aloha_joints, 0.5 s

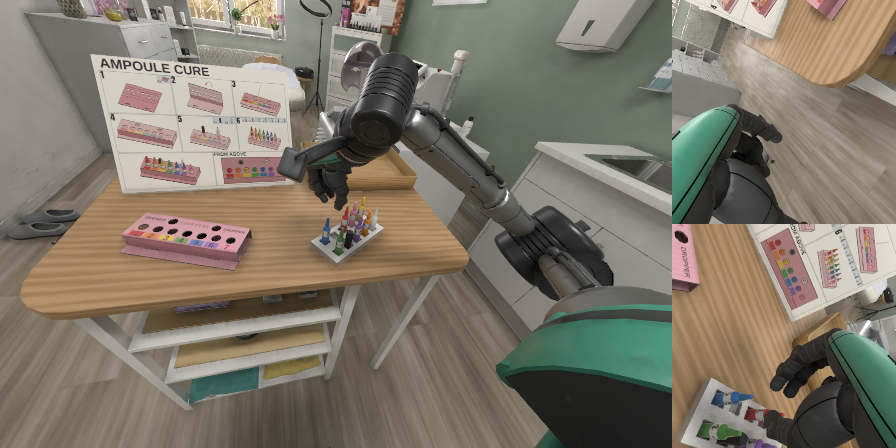R joints 72 58 -37 132 53 -106 35, 484 -236 957, 4 -30 -95, 99 16 -1, 18, tips 16 30 123, 23 63 125, 6 65 124, -10 40 65, -21 39 59. L joints 123 97 -93 124 85 -65 -12, 485 377 949, 19 28 -94, -82 57 1, 61, tips 15 5 124, 15 -99 126, 6 -44 74, -10 -40 66, -21 -39 60. Torso joints 152. Base. Head -30 28. Camera 188 -45 1198, 63 -44 -65, -48 -87 12
[2.147, 1.691, -1.622, 2.158, 1.476, -1.136, -0.217, 0.64, 0.015, 0.005, 0.124, 0.015, -0.099, 0.126, 0.006, -0.044, 0.074, -0.010, -0.040, 0.066, -0.021, -0.039, 0.060, 1.249, 1.015, -0.638, 2.305, 0.918, -1.846, 0.613, 0.19, 0.016, 0.030, 0.123, 0.023, 0.063, 0.125, 0.006, 0.065, 0.124, -0.010, 0.040, 0.065, -0.021, 0.039, 0.059, 0.152, 0.000, 0.000, 0.000, -0.520, 0.490]

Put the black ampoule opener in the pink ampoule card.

[2.147, 1.691, -1.622, 2.158, 1.475, -1.136, -0.216, 0.64, 0.015, 0.006, 0.124, 0.015, -0.099, 0.125, 0.006, -0.044, 0.074, -0.010, -0.040, 0.066, -0.021, -0.039, 0.060, 1.186, 1.096, -0.564, 2.309, 0.984, -1.834, 0.678, 0.25, 0.015, 0.027, 0.125, 0.023, 0.066, 0.125, 0.006, 0.066, 0.125, -0.010, 0.040, 0.067, -0.021, 0.039, 0.060, 0.152, 0.000, 0.000, 0.000, -0.519, 0.490]
